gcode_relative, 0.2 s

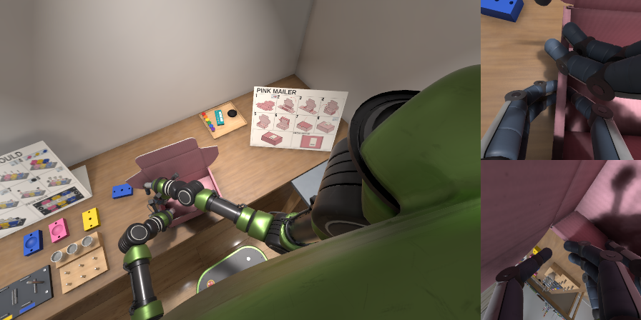R 522 119 101, 36 51 -78, -72 -38 -58, 20, tips 0 -22 145, 12 13 142, -12 18 146. L 461 118 39, 54 -2 -84, -11 -99 -4, 5, tips 0 12 148, 12 -10 145, -12 -10 146. Base. Camera 80 -35 915, 43 -26 -87, -52 -85 0

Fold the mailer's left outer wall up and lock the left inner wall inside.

T1 G91 G1 X0.7 Y0.2 Z8.1 A-0.1 B0.1 C0.8 S78.3
T1 M100 (thumb) 0.0 -8.0 -1.0
T1 M100 (index) 0.0 9.0 -5.0
T1 M100 (middle) 0.0 13.7 -0.9
T2 G91 G1 X0.4 Y0.2 Z-0.3 A0.0 B0.0 C0.0 S3.8
T2 M100 (thumb) 0.0 10.2 3.1
T2 M100 (index) 0.0 -6.0 2.0
T2 M100 (middle) 0.0 -7.0 2.0
